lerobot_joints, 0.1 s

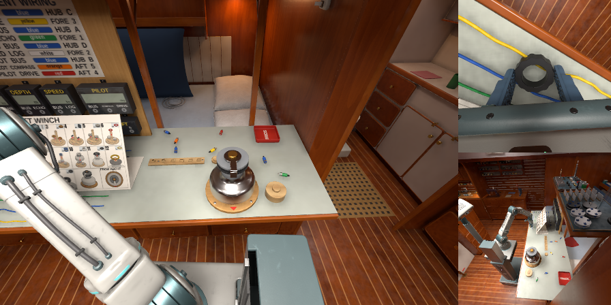R joints 33 38 1 97 0 44 19, 515 -286 18, 1 0 -100, 78 63 1, 53. Torso joints 556. Base. Head -89 43. Camera -75 67 653, 2 -73 -68, -100 -2 0
{"j1.pos": 32.9, "j2.pos": 37.9, "j3.pos": 0.8, "j4.pos": 97.5, "j5.pos": -0.2, "j6.pos": 44.2, "j7.pos": 18.7, "grip.pos": 48, "t1.pos": 556.4, "forward.pos": 0.0, "left.pos": 0.0, "turn_left.pos": 0.0, "pan.pos": -88.8, "tilt.pos": 43.1}

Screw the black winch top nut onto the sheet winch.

{"j1.pos": 32.9, "j2.pos": 37.7, "j3.pos": 0.8, "j4.pos": 97.5, "j5.pos": -0.2, "j6.pos": 44.3, "j7.pos": 18.7, "grip.pos": 39, "t1.pos": 556.4, "forward.pos": 0.1, "left.pos": 0.0, "turn_left.pos": 0.0, "pan.pos": -88.8, "tilt.pos": 43.1}
